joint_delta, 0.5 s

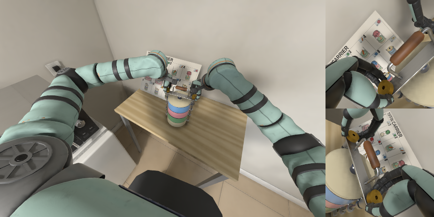R joints 66 23 -42 97 77 -107 71, 504 20 233, 1 0 -100, 87 49 1, 23, tips 13 20 105, 20 55 105, 6 56 106. L joints 70 58 -56 112 84 -98 94, 511 164 232, 0 0 -100, -100 4 0, 23, tips 13 -20 104, 20 -56 106, 5 -55 105. Torso joints 354. Base. Head 20 47. Camera 85 29 592, 61 23 -76, 34 -94 -1

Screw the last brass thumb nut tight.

R498499499499496503499482t502521494i499491498m500490495 L497498499499495503499482t501480495i498511497m499509496 B500500500 E500500
